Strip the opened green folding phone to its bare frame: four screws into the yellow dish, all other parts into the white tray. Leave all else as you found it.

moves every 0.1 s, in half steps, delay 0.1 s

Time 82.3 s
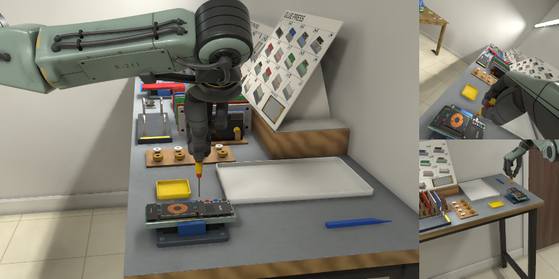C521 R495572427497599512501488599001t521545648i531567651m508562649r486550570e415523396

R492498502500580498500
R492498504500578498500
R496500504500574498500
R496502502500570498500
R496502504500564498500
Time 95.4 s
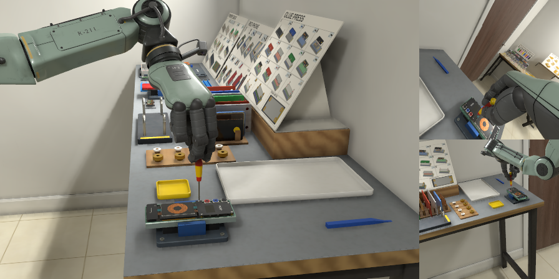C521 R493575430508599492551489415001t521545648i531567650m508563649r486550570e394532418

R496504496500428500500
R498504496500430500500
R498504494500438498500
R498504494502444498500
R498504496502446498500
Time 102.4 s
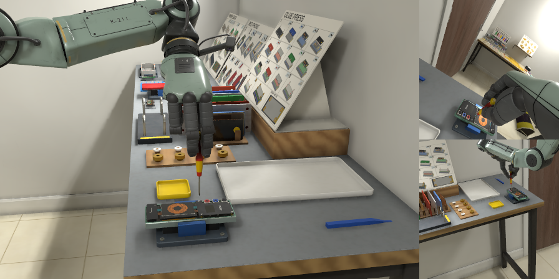C521 R494572430504599488508488401001t521545649i532566650m508563649r486550571e409523426

R500510502
R500512502
R500510500
R500508500
hold
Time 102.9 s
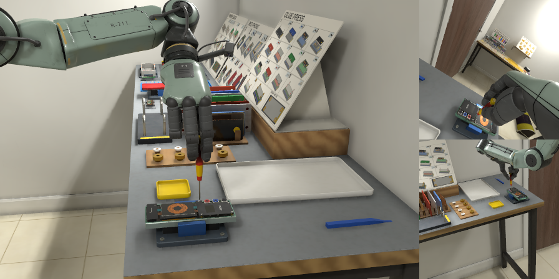C521 R494574430505599486508485401001t521544649i532566650m508563649r486550572e409523427

hold
hold
R500492500
R500484500
R500484500
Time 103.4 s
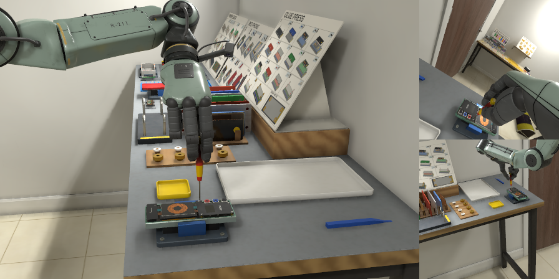C521 R494574430505599486508486401001t521544649i532566650m508563649r486550572e409523427

R500490500
hold
hold
hold
R500502500500500502500
R498506500502502504500
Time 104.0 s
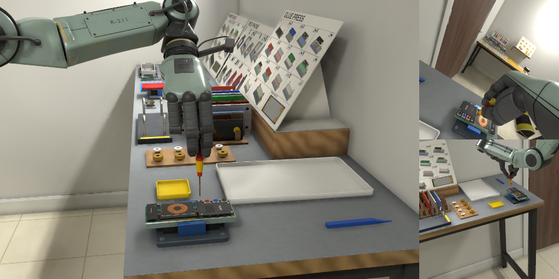C521 R494572430505599486508486401001t521544649i532566650m508563649r486550572e409523427

R498508498
R500510498
R500510500
R500508500
hold
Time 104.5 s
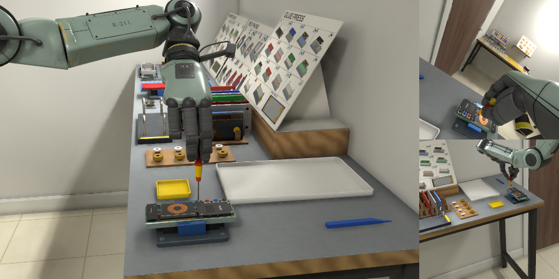C521 R494574430503599487507486401001t521544649i532566650m508563649r486550572e410523427

hold
Rt502505498i498495498
Rt502506498r500500499
Ri498494498r500500498
hold
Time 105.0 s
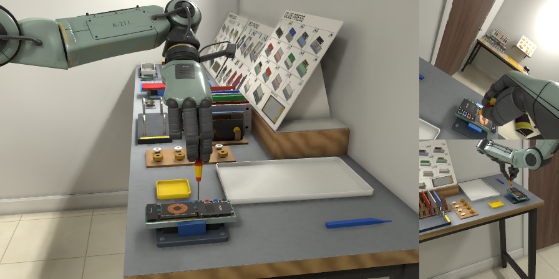C521 R494575430503599487507486401001t521545648i531566650m508563649r486550571e410522427

R500502500500496500500
R498502500500478500500
R496502498500456500500
R494502498500436500500
R492502496500424500500
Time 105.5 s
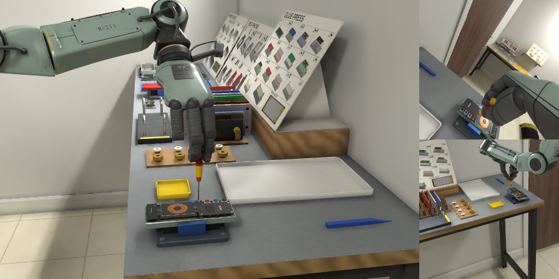C521 R494575430506599488530487405001t521545648i531566650m508563649r486550570e404526424

R492504496500420500500
R494504494500424500500
R496504494500426498500
R496504496502428498500
R496502494502436498500
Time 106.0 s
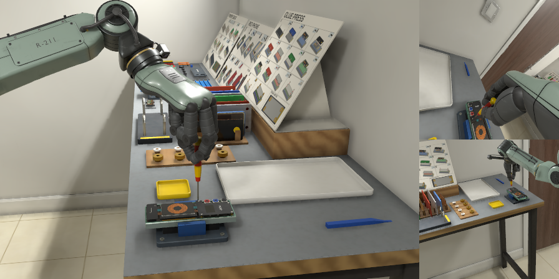C521 R493575429512599494585487449001t522545648i531566651m508563649r486550570e382536410

R498500494500444498500
R500500496500446498500
R500500496502446500500
R500500494502448500500
R500500494502450498500
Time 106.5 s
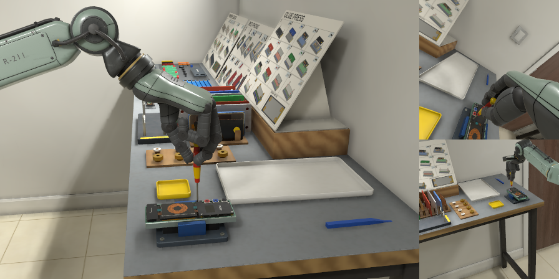C521 R492575428513599501599487500001t522545648i531567651m508563649r486550570e373538403

R500500496502450498500
R502500496500448500500
R502500496500446500500
R504500496502446500500
R504500496502444500500
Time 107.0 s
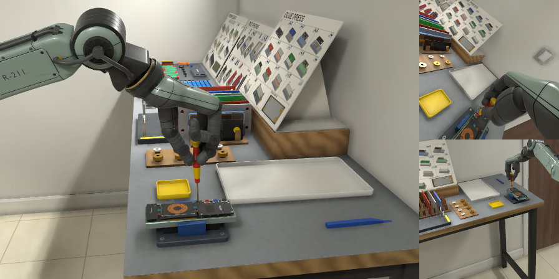C521 R493575428511599508585486552001t522545648i531567651m508563649r486550570e379537401

R504500496500442502500
R504500496500436502500
R506500496502428502500
R506500496502426502500
R506500498500426502500
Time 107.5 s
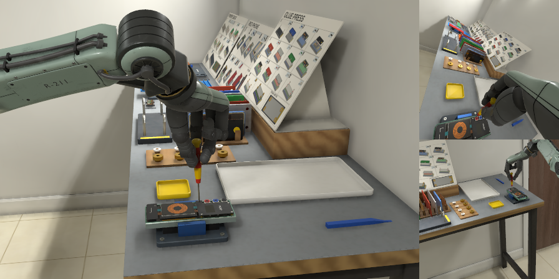C521 R494575427505599513544486589001t522545648i531567651m508563649r486550570e394533398

R506500500500428502500
R506500500500430502500
R506500500498436502500
R504500502498440502500
R504500502500444502500
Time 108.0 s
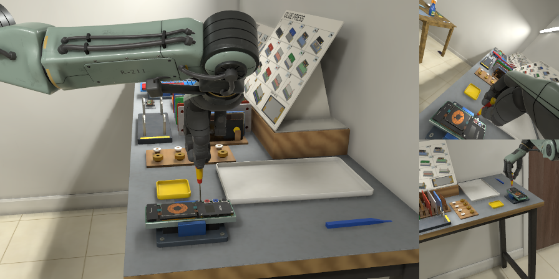C521 R495575427496599513481486597001t522545648i531567651m508563649r486550570e420520396

R504500502498446502500
R504500504498450502500
R504500504498456500500
R500498502500470500500
hold
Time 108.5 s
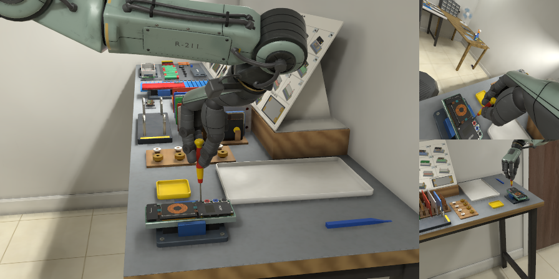C521 R496575427491599510439487578001t522545648i531567651m508563649r486550570e439502400

R500494500498502500500t501505499r500501499
R500488498498512500500t500504499i499495498r500501500
R498488498500526500500r500500501
R496494498500538500500
R496498498500546500500t501505499i498494498
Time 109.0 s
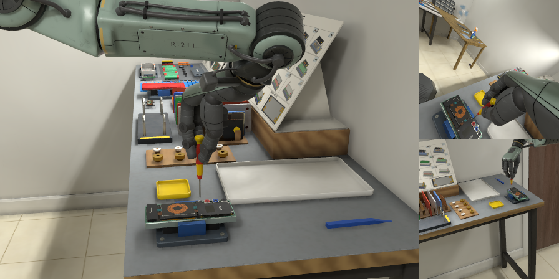C521 R495573427491599510448487585001t521545648i532566650m508563649r486551570e437505399

R496498498500550500500t501506498
R494496498502556500500r500500499
R494496500502562500500
R494496500500566500500
R494496500500570500500
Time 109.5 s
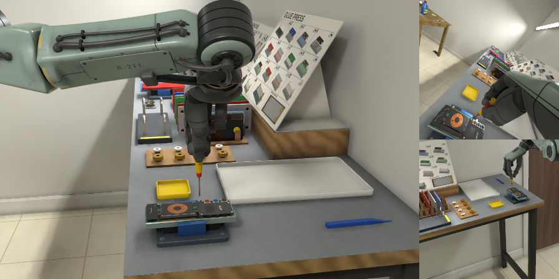C521 R494572427497599513498487599001t521545648i531567650m508563649r486551570e418521396

R492498502500574498500
R492500502500578498500
R494500502500576498500
R496500504500572498500
R496502504500568498500
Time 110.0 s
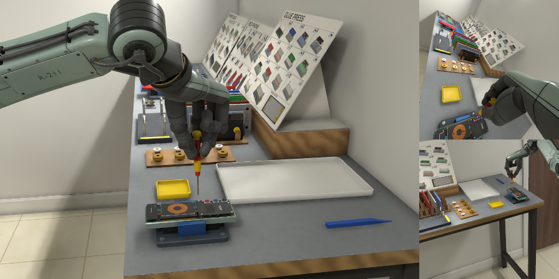C521 R493571427506599511564487576001t521545648i531567650m508563649r486551570e392534398

R496502504500562498500
R498502504498556498500
R498500504498554498500
R498500506498554500500
R498502506498554500500
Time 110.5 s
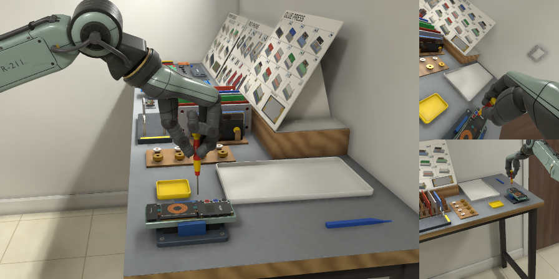C521 R492571428512599506595487530001t521545648i531567650m508563649r486551570e376538401

R500502504498552498500
R500502504498552498500
R500500506500554500500
R502500506500556500500
R502500506498560500500
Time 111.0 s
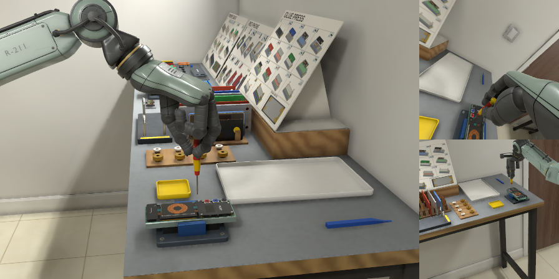C521 R492571429514599500597487479001t521545648i531567650m508563649r486551570e374538404

R502500506498560500500
R502500506498564502500
R504500506498574502500
R506500506498580502500
R506500506498580502500
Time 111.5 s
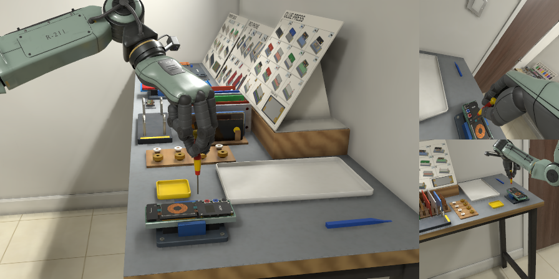C521 R493571429511599492565486425001t521545648i531567650m508563649r486551570e386535413

R506500504500580502500
R506500502500572504500
R504500502498550504500
R502500502500528502500
R500500500500512502500
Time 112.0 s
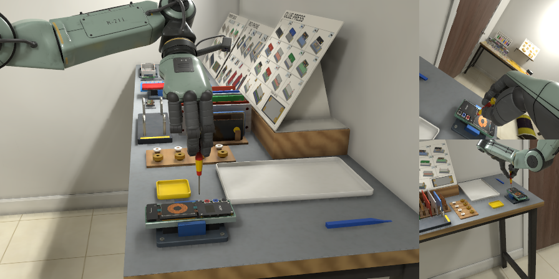C521 R494572430504599486510486402001t521545648i531567650m508563649r486551570e408524426

R500500500t501504499
Rt501503499i499495498
Rr500500501
hold
Rr500499502
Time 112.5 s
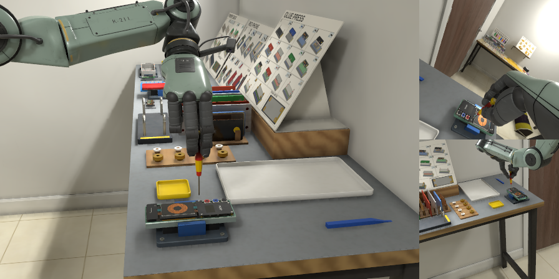C521 R494572430503599486507486401001t521544648i531566650m508563649r486551570e410522427

R500502500
R500508500500500502500
R500514500
R500514500
R500510500
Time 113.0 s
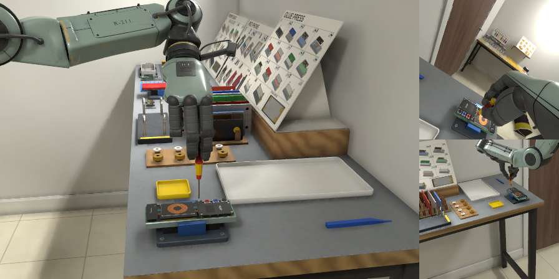C521 R494574430502599486508486401001t521544648i531566650m508563649r486550572e410522427

hold
Rt501505499i498495498
Ri498494498
Rt501506499r500501499
Rr500501498
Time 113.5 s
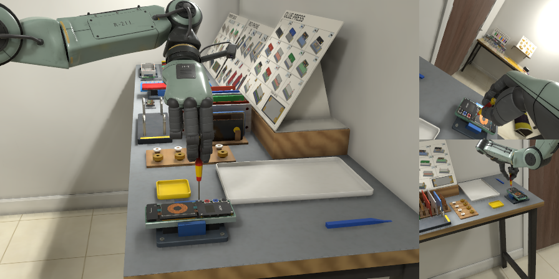C521 R494575430502599486508486401001t521545648i531567650m508563649r486550572e410522427

hold
R498502498500492500500
R498502498500472500500
R496502498500450500500
R492502498500432500500
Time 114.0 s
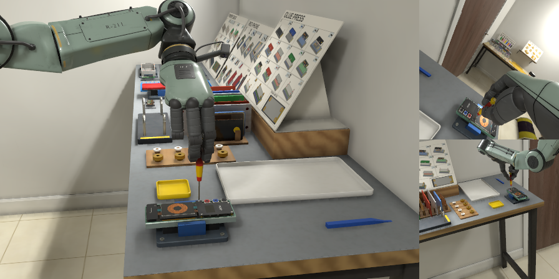C521 R494574430504599487522486403001t521545648i531567650m508563649r486551570e407524426

R490504496500422500500
R492504494500422500500
R494504494500424498500
R496504494500426498500
R496504496500430498500
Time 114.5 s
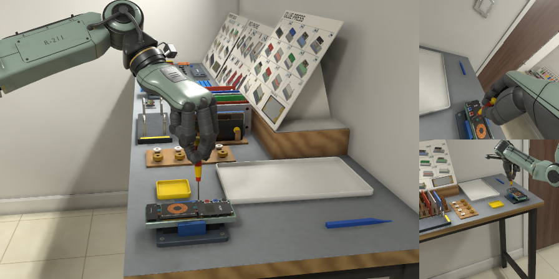C521 R493575429511599492580486441001t521545648i531567650m508563649r486551570e385535412

R498504496502438498500
R498504494502444500500
R498504494500446500500
R498504494500448498500
R500504494502448500500
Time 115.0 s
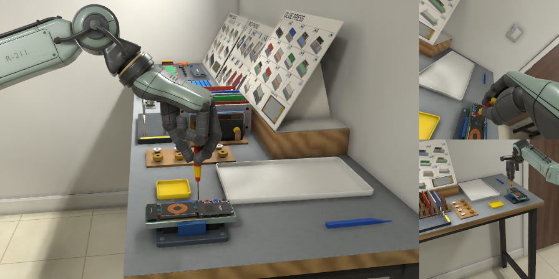C521 R493574429514599500599486493001t521545648i531567650m508563649r486551570e374538404

R500504496502448500500
R500504496500448498500
R500504494500448500500
R502504494502446500500
R504504496502444500500
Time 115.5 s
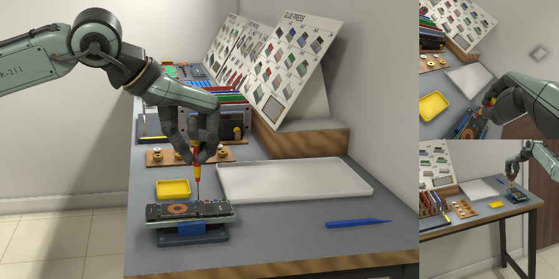C521 R493574428512599506590486540001t521545648i531567650m508563649r486551570e375538401

R504504496500444502500
R502504496500440502500
R504504496500432502500
R506504496500426502500
R506504496500424502500
